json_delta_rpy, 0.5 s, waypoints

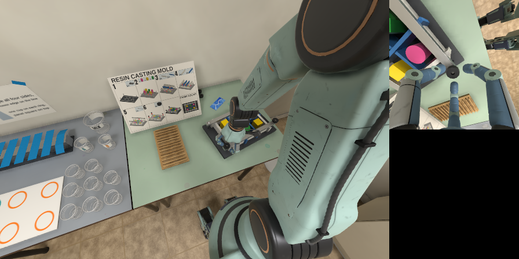R 286 -65 901, -1 0 -100, -53 85 1, 40, tips 0 -28 147, 24 14 146, -24 14 146. Base. Camera 38 187 1515, 51 -18 -84, -33 -94 0

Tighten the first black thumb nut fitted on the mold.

{"arm": {"position": {"x": 3.5, "y": -0.1, "z": -8.8}, "rotation": {"roll": 0.0, "pitch": 0.0, "yaw": -7.2}, "thumb": {"thumb_x": 0.0, "thumb_y": 0.3, "thumb_z": -0.9}, "index": {"index_x": -0.8, "index_y": 0.0, "index_z": -0.1}, "middle": {"middle_x": -0.1, "middle_y": 0.5, "middle_z": -0.4}}, "base": {"forward": 0.1, "left": 0.2, "turn_left": 0.0}}
